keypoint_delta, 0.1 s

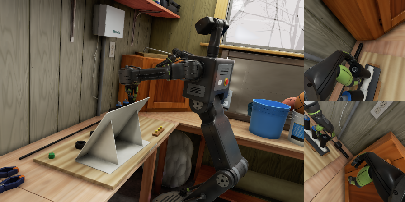R 92 254 1869, 0 100 0, -100 0 8, 35, tips 15 22 124, 24 72 126, 6 72 126, -10 40 66, -22 39 60. L -91 402 1668, 0 100 0, 48 1 -88, 45, tips 15 -17 124, 24 -77 125, 6 -77 125, -10 -43 56, -22 -42 51. Base. Camera 584, 3 24 97, 99 -12 0

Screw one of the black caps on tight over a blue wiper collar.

R500500500495500501504500500t500500500m500500500r500500500l501501499 L500501500486500511514500491t501484498i499508499m500507499r500500500l501501501 B500500500
